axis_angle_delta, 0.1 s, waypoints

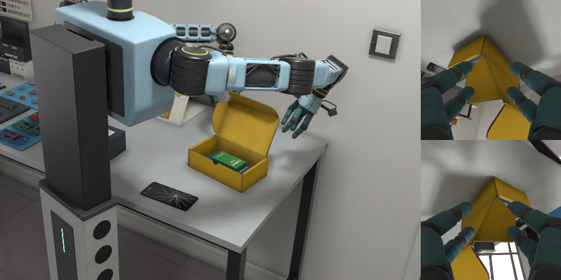R 522 -224 167, -38 31 -87, -76 -64 11, 43, tips 18 -30 131, 19 30 131, -19 30 131, -19 -30 131. L 506 43 168, -34 -35 -87, 84 -53 -11, 44, tips 19 30 131, 19 -30 131, -19 -30 131, -19 30 131. Base. Camera -771 -1086 986, 64 59 -50, 70 -72 5

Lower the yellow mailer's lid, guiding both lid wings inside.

right position: -1.0 1.8 -0.1; rotation: -0.36 -0.71 -0.61 0.5; gripper: 4.4; index: 0.0 0.1 0.0; middle: 0.0 0.1 -0.1; ring: 0.0 -0.1 0.0
left position: -1.0 -1.8 -0.1; rotation: -0.77 -0.64 -0.01 0.4; gripper: 4.4; thumb: 0.0 0.0 0.0; index: 0.0 0.0 0.0; middle: 0.0 0.0 0.0; ring: 0.0 0.0 0.0
base: 0.0 0.0 0.0
